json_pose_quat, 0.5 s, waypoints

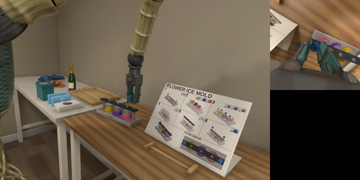R 656 -336 158, 0 0 -100, 11 99 0, 27. Base. Camera -172 -769 451, 86 44 -25, 47 -88 6
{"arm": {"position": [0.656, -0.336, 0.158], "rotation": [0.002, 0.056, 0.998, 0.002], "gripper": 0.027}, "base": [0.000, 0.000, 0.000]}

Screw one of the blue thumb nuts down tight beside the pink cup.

{"arm": {"position": [0.665, -0.336, 0.150], "gripper": 0.017}}
